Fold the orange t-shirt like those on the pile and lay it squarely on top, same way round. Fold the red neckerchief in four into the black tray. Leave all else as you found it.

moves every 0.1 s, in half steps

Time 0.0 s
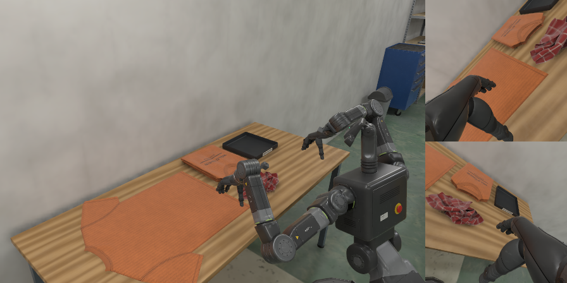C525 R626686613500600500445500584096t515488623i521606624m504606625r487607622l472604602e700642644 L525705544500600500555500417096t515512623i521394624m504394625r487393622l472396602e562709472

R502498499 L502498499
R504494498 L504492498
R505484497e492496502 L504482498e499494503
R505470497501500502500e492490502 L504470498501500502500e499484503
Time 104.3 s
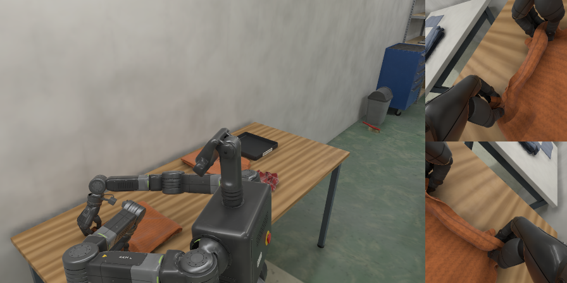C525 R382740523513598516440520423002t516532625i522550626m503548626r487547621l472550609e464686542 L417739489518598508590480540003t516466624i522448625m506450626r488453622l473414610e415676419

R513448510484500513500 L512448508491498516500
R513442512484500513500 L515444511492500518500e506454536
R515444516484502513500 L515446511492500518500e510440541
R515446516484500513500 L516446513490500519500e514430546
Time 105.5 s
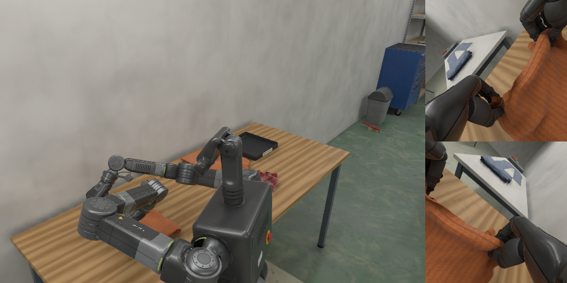C525 R387719529495600493439491422001t516533625i522551626m503548626r487547621l472550609e476687561 L422718495493600496591508541003t516466624i522447626m506450627r488453622l473414610e422651437

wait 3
R501498497
R500498496
hold
hold
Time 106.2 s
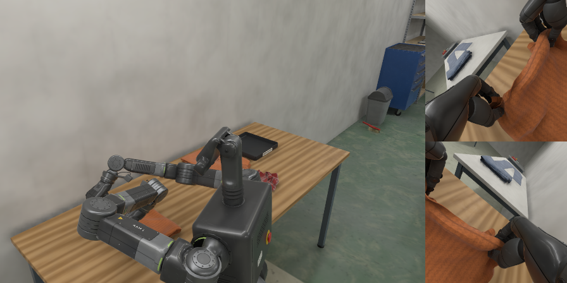C525 R386719529495600493439491422001t516533625i522551626m503548626r487547621l472550609e476687560 L422718495493600496591508541003t516466624i522447626m506450627r488453622l473414610e422651437

hold
hold
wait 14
R505486502499500503500 L505488502499500503500e507482508
R509472507495500504500 L509474507495502504500e513476516
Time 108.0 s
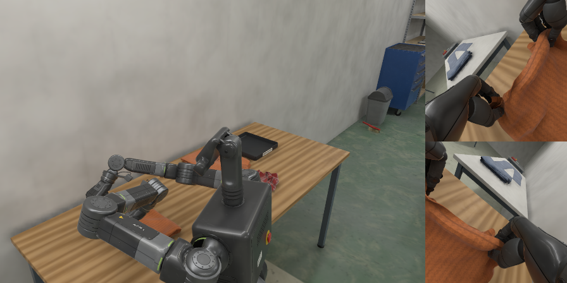C525 R387718529494600492439490422001t516533625i522551626m503548626r487547621l472550609e477688561 L422717495492600495591509541003t516466624i522447626m506450627r488453622l472413610e423650438

R516456513492502507500 L517458515491502506500e516482524
R520444518491504510500 L521448520490502506500e516496530
R523438521491504510500 L522444522488504507500
R527440524491504510500 L521444520486504508500
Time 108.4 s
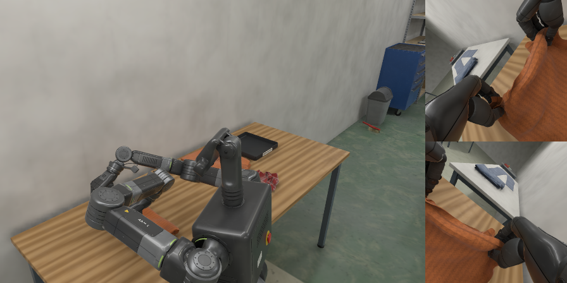C525 R390707533488598487438482424001t516533625i522551626m503548626r487547621l472550609e481687566 L426707499487598488591516538002t516466624i522447626m506450627r488453622l472413610e426647443

R528438526489506511500 L520442518487508510500e536452531
R530442527489510511500 L519444516489510511500e541442527
R532446526489512511500 L518446512490512513500e541442520
R531450524489512511500 L517450510490512513500i497524488e538454519
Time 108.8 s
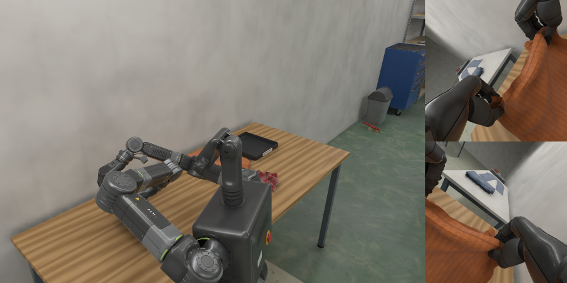C525 R396696538479596481435471430001t516533624i522551626m503548626r487547621l472550609e489687573 L429696503479596481592526529002t516465624i522447626m506450627r488453622l472413610e434637449

R528458521491510510500 L514458507491510510500e532464515
R521470515492506507500 L510470504494506507500e523474510
R511484506 L504484500497504503500
hold
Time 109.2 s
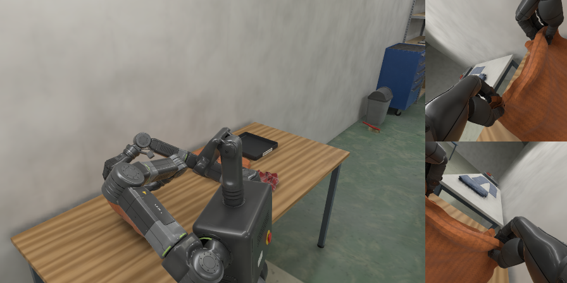C525 R399691541474594477433465434001t516533624i522551626m503548626r487547621l472550609e495687577 L431691504474594478592531524002t516465624i521446626m506450627r488453622l472413610e439631451

hold
L501498497
hold
hold
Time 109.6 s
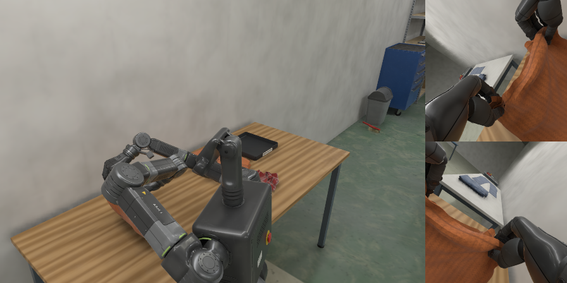C525 R399691541474594477433466434001t516533624i522551626m503548626r487547621l472550609e495687576 L431691504474594478592531524002t516465624i521446626m506450627r488453622l472413610e439631451

hold
R501494497 L501494497
R501484497501502502500e500494496 L503484497e504490500
R503466497e497486486 L503468497501500502500e506474500
R505450496e494474479 L503454497e509462496
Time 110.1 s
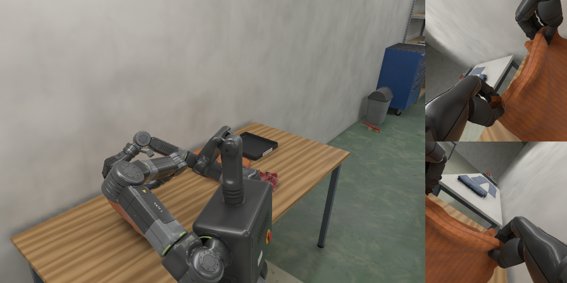C525 R399688542473594478433465434001t516533624i522551626m503548626r487547621l472550609e494686576 L431688504473594478592532524002t516465624i521446626m506450627r488453622l472413610e439628451

R503442497e491464478 L502444495e509458494
R501444497e490460480 L502444495e507458495
R499448498e493460481 L501446497e507460495
R499452498e495460483 L499452498e506462498
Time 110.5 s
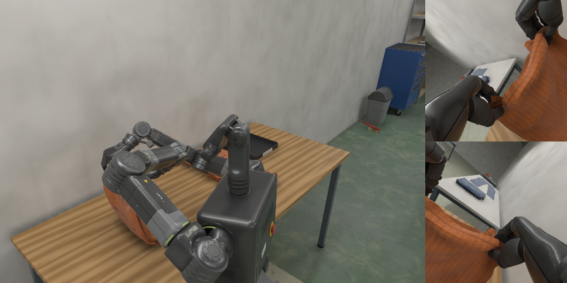C525 R399677541473594478433465434001t516533624i522551626m503548626r487547621l472550609e493678571 L431677504473594478592532524002t516465624i521446626m506450627r488453622l472413610e441619449

R501454497e497460486 L499456498e506462498
R501458497e497462486 L500458496e506462498
R501458497e497462486 L501458497e504462499
R501452497e495458487 L501452497e504460499
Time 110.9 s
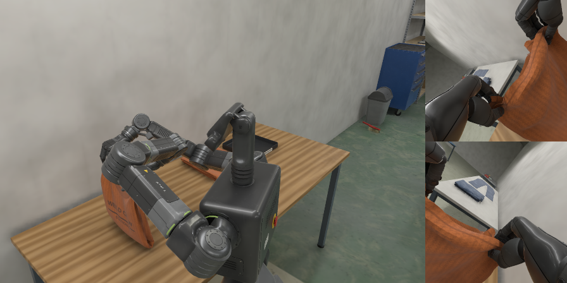C525 R399669541473594478433465434001t516533624i522551626m503548626r487547621l472550609e492670569 L431669504473594478592532524002t516465624i521446626m506450627r488453622l472413610e442612449

R501456497e495462487 L501456497e504460500
R500458496e495464487 L501458497e502462499
R501466497e497468486 L500468496e501466502
R501478497e497478486 L501478497e501474502
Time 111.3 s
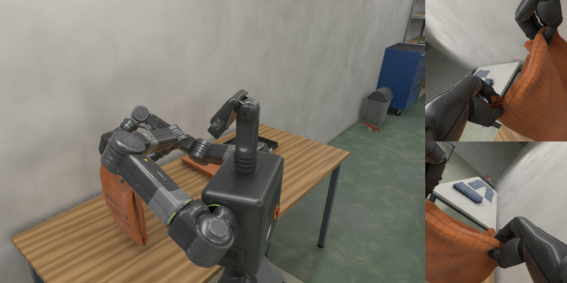C525 R399661542473594478433465434001t516533624i522551626m503548626r487547621l472550609e492663566 L431661504473594478592532524002t516465624i521446626m506450627r488453622l472413610e442604449

R501492497e496494491
hold
hold
R501492497500500500500
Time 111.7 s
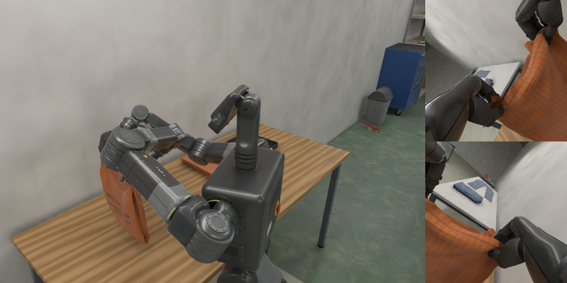C525 R399660542474594478433465434001t516533624i522551626m503548626r487547621l472550609e491663565 L431660504473594478592532524002t516465624i521446626m506450627r488453622l472413610e442602449

hold
L500496496
hold
hold
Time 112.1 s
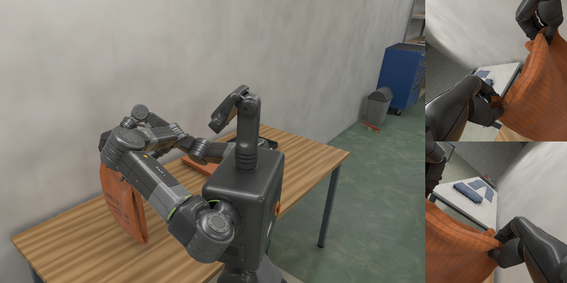C525 R399660542474594478433466434001t516533624i522551626m503548626r487547621l472550609e491662565 L430660504473594478592532524002t516465624i521446626m506450627r488453622l472413610e442602449

hold
hold
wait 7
R506492498500506500500 L499490492500506500500
R512484497499512503500 L494484485498512501500
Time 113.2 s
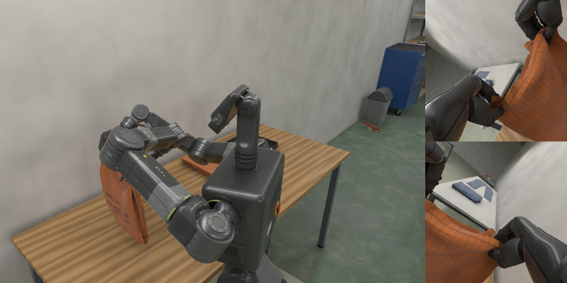C525 R399659542473594478431465436001t516533624i522551626m503548626r487547621l472550609e492662565 L430659504473594479592532522002t516465624i521446626m506450627r488453622l472413610e442602448

R516476498498520505500 L487476477497518503500e483490468
R520472496496524506500 L483472473496524506500e475496458
R520470496494528507500 L477470470495528509500
R519472494494530507500 L475472469495530509500
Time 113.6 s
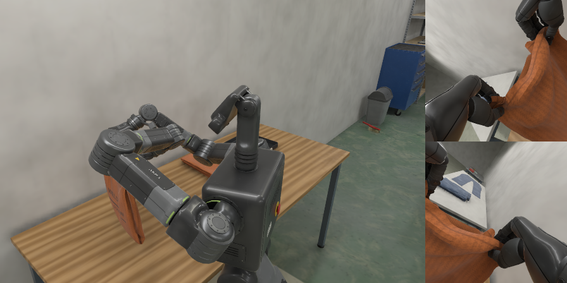C525 R403654542466592481423461450001t516533624i522550626m503548626r487547621l472550609e497665568 L426654499465592481593536505002t517465624i521446626m506450627r488453622l472413610e437600440

R517474493497532508500 L472476468497532508500
R513478490497532508500 L470480469496532506500
R510480487497532508500 L465480471497532508500
R509484486499532507500 L461482473499530507500
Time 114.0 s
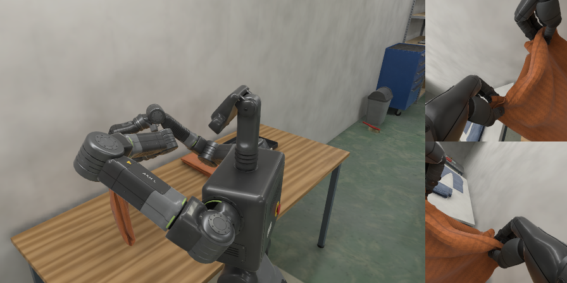C525 R405650541457589487416455469001t515533624i522550626m502548626r487547621l472550609e502668570 L419650494457589487590541484002t518465624i521446626m506450627r488453622l472413610e434596427

R509486486499530509500 L457486474499530507500
R510488487499530509500 L455488475499532507500
R511492485499532507500 L454492476499532509500
R510494481500532506500 L451494474501532508500e488506416
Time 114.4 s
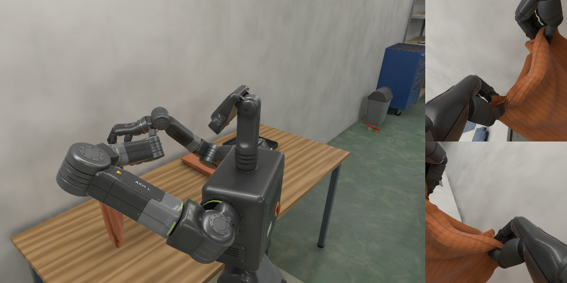C525 R406649539451587497414451488001t515533624i522550626m502548626r487547621l472550609e503670570 L409649490451587497582545464002t518465624i521446626m506450627r488453622l472413610e430596411

R506498476500532506500 L450498473500532506500e488512412
R501498471502532506500 L448498471502532506500e491518409
R497496467502532506500 L444498468502532506500
R493496462502532506500 L442498469503532507500
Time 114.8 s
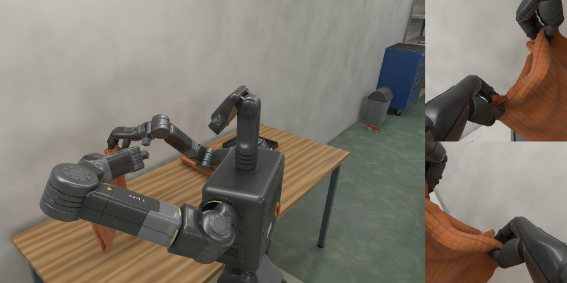C525 R406649534448585509415447507001t515533624i522550626m502548626r487547621l472550609e499673565 L398648485448585508570548447002t519464624i521445627m506451627r488453622l472413610e428599394

R490496459501530508500 L441498470503530507500
R491498461500528506500 L444500473502528506500
R493498466502524506500 L452498478501524504500t501464481
R497496475501518504500 L466498486501518504500
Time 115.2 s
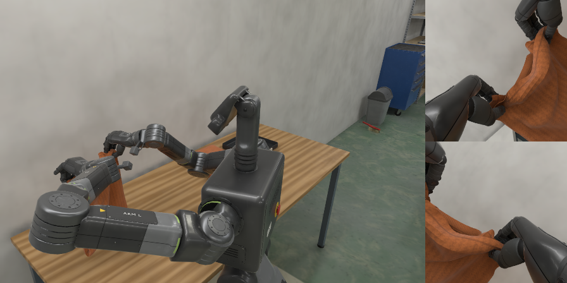C525 R404649526447582519420443521001t514533624i522550626m502549627r487547621l472549609e490674557 L387649480447583519557551436001t520464624i521445627m505451626r488453622l472413610e429605378

R499498487501510502500 L482498492
hold
hold
hold
